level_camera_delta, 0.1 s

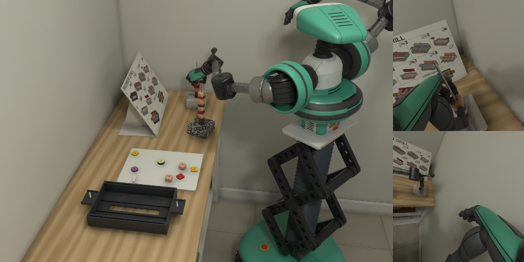R 463 706 1927, 0 100 0, -66 0 75, 96, tips 15 -12 123, 21 106 124, 4 106 125, -13 107 122, -28 104 102. L -4 1053 2013, 5 93 37, 99 1 -15, 13, tips 19 -27 107, 19 -66 108, 6 -45 63, -10 -43 56, -22 -42 51. Base. Camera 1182, 0 56 83, 100 1 0

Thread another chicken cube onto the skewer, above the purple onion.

R499500501 L500499500500500500497i500501500r500501501l500500500
